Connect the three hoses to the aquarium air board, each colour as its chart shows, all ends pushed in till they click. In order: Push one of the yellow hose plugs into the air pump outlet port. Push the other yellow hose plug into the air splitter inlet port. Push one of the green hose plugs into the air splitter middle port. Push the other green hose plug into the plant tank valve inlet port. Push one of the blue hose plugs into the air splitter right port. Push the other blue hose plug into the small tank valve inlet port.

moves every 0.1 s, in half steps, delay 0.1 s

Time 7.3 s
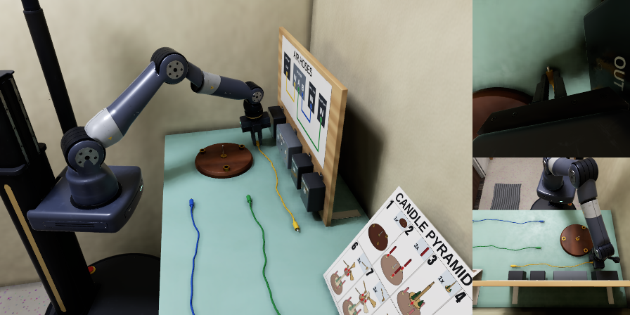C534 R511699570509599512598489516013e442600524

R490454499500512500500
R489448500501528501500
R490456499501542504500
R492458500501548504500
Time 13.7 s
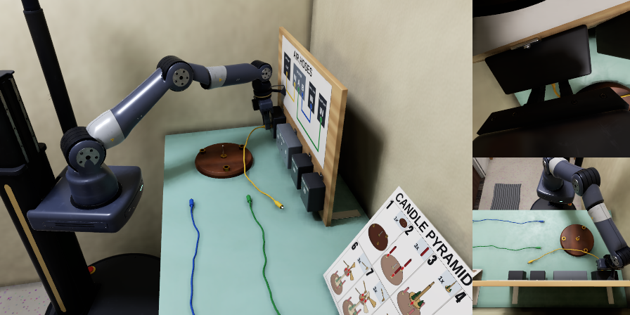C534 R520682576512599502515500401026e444608529

R473454482500508497500
R470448459501516499500
R474456432501524499500
R483468410501530499500
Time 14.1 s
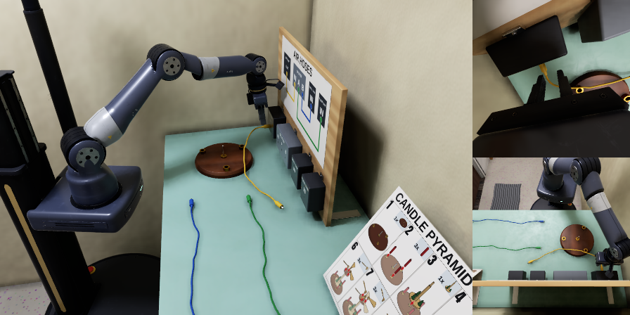C534 R515672565514599501501501400026e438594523

R491482395503532497500
R500492390503534497500
R503498390500534497500
R505502390500534497500
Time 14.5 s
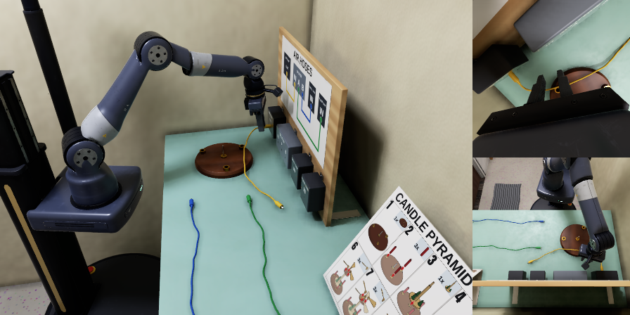C534 R515671544516599499478503402026e434584511

R507504391500534497500
R507504388500534497500
R505502390500534497500
R505504390500534497500
